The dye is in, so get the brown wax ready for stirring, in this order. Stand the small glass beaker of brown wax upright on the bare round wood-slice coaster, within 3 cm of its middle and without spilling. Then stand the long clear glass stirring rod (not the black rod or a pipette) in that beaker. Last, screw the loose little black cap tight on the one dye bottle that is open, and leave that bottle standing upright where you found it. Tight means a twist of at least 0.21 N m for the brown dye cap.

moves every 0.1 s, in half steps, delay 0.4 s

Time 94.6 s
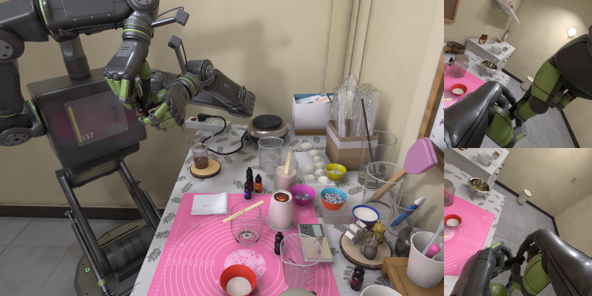C530 R451559401501600500461501408006t518532607i518560609m507545563r490543556l478542551e387517404 L449566398413534463461500592003t519467606i519442606m506455562r490457556l478458551e510597492

hold
hold
hold
R497498497 Lt500492496i502509495
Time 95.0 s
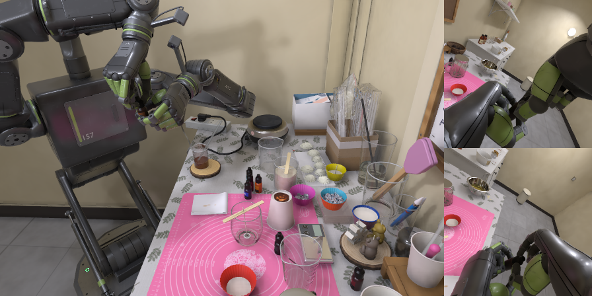C530 R450559401501600501461501408005t518532607i518560609m507545563r490543556l478542551e387517404 L449566398413534464461500592002t520466607i519443606m506455562r490457556l478458551e510597492

Lt500499500i500501500
Lt500502500i500498500
Lt500504501i499497499
Lt499509499i499492499m500500502r500501502l500501501
Lt498508499i498490499m500500503r500502504l501502503
Lt498505499i499491500m500502509r500503505l501502506
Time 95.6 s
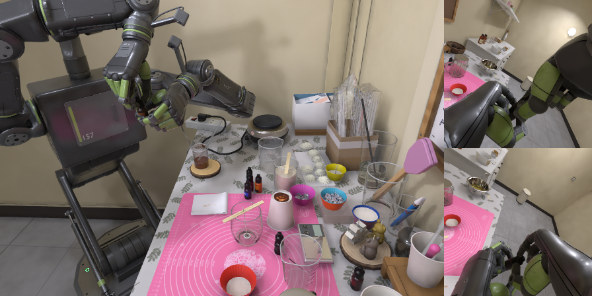C530 R451559400501600500461501408006t519532607i518559609m507545563r490543556l478542551e387517404 L449566398413534464461500592003t520467607i519442607m506455562r490457556l478458551e510597492

Li499496501r500501506l500500504
L499496503t499501500m500502505l500500502
L505492507m500500503r500499503l500500502
L509492507m500500504r500500502
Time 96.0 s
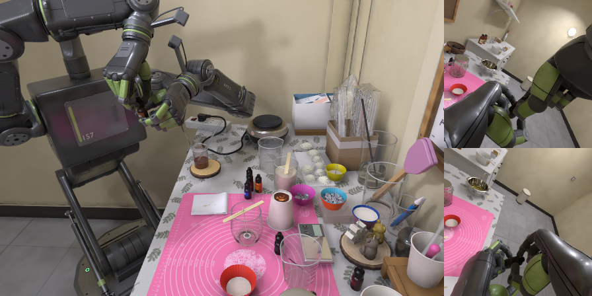C530 R450559400501600500461501408006t520532607i518559608m507545563r490543556l478542551e387517404 L449566398413534464461500592016t519475607i517433607m506455564r490458558l478459552e510597492

Lm500499503r500500502l500500502
hold
Lr500501501
Ll501501501
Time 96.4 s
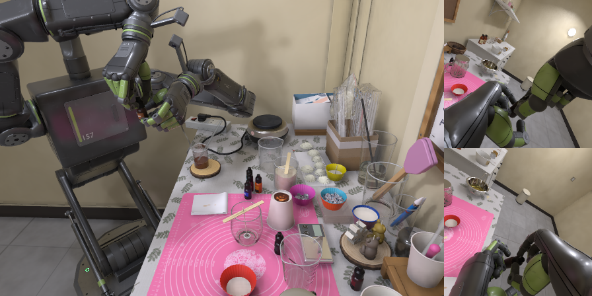C530 R450559400501600500461501408006t520532607i518559608m507545563r490543556l478542551e387517404 L450566399413534464461500592018t517477606i517429608m506458572r490459564l478460557e510597493

hold
R496498501500498500500
R496498500500486504500
R496498500500474506500t500517490
R496498500502468506500
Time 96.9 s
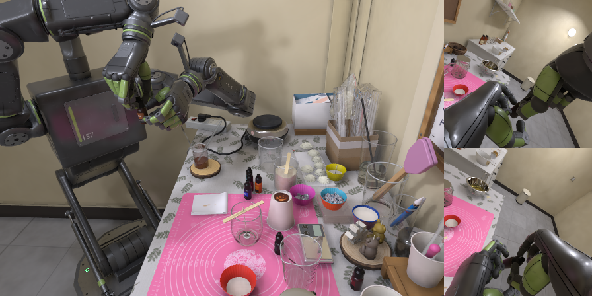C530 R450559400501600500461501408006t520532607i518559608m507545563r490543556l478542551e387517404 L451565399413534464461500592019t517477606i517429608m506457575r490460566l479461559e510597494

R497498499501466504500e478492493
R497498497501464504500e472484500
R496498500501464504500
R496498500501466502500
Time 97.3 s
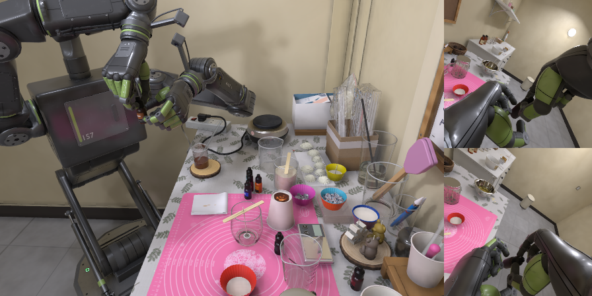C530 R450559400498600500473500404006t520532607i518559608m507545563r490543556l478542551e386517403 L451565399413534464461500592019t517477606i517429608m506457575r490460566l479461559e510597494

R497498499499466503500
R497498499499466503500
R497498499501466502500
R497498499502466499500
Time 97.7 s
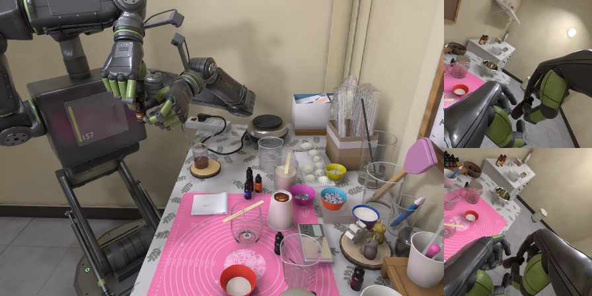C530 R450559400495600500499500400006t520532607i518559608m507545563r490543556l478542551e380515401 L451565399413534464461500592019t517477606i517429608m506457575r490460566l479461559e510597494

R496498500502468499500
R496498500500478500500
Rt499517490
hold
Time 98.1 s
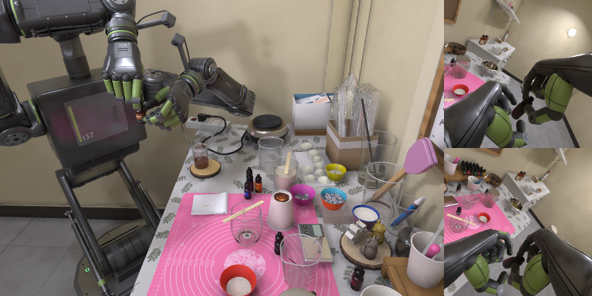C530 R450559399493600498524500403006t520532607i518559608m507545563r490543556l478542551e376516396 L451565399413534464461500592019t517477606i517429608m506457575r490460566l479461559e510597494

hold
hold
L494500496500498500500
L492502490t500495500i500505500
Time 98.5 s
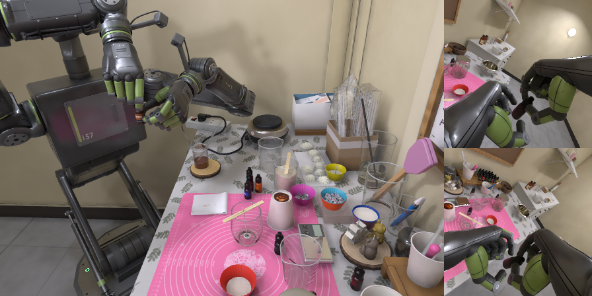C530 R450559399494600498537500407006t520532607i518559608m507545563r490543556l478542551e373517393 L451565399413534464461500592019t517477606i517429608m506457575r490460566l479461559e510597494

L491502493
L495500498i501505500
Li501505500
Li500505500
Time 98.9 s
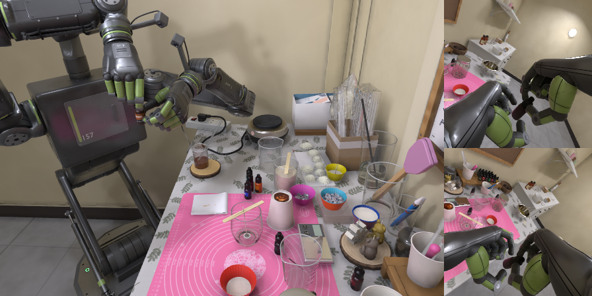C530 R450559399494600498536500407006t519532607i518559608m507545563r490543556l478542551e373517393 L451566399414534463461500592019t517477606i517429608m506457575r490460566l479461559e510597494

Lt500498500i500505500
Lt500497500i500505500
Lt501496500i500501500
Lt501498498i501503498m500500499
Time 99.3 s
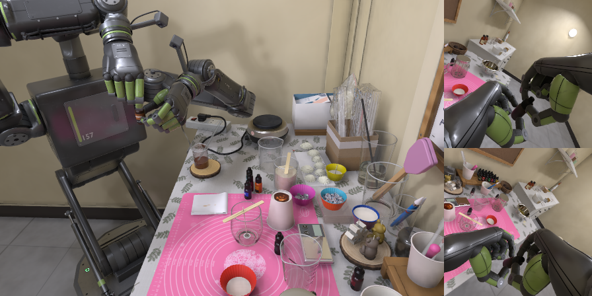C530 R450559399494600498536500407006t519532607i518559608m507545563r490543556l478542551e373517393 L450566398414534463461500592010t517472607i518436608m506457575r490460566l479461559e510597493

Rt499517489i504482489 Lt501491495i502510494m500500497r500500498l500499498
Lt501485492i503516491r500500497l500500497
Lt501483492i503517490m500500497
Lt501482491i502518490m500500497r500500497l501500498
